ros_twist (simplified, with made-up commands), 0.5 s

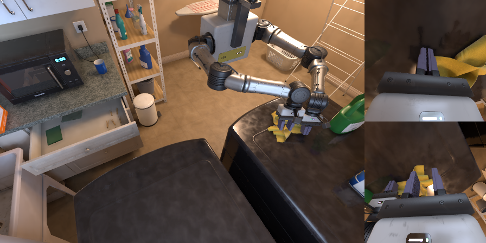R 673 -102 399, 27 -15 -95, -49 -87 0, 30. L 698 68 286, 33 -19 -92, -50 -87 0, 2. Base. Camera 944 -728 1088, -57 24 -78, 42 91 -3

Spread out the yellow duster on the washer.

right_twist: {linear: {x: 0.005, y: 0.036, z: -0.105}, angular: {x: -0.01, y: -0.01, z: -0.15}}
right_gripper: {position: 0.027}
left_twist: {linear: {x: -0.002, y: 0.054, z: 0.028}, angular: {x: 0.00, y: 0.00, z: 0.00}}
left_gripper: {position: 0.000}
cmd_vel: {linear: {x: 0.000, y: 0.000}, angular: {z: 0.000}}
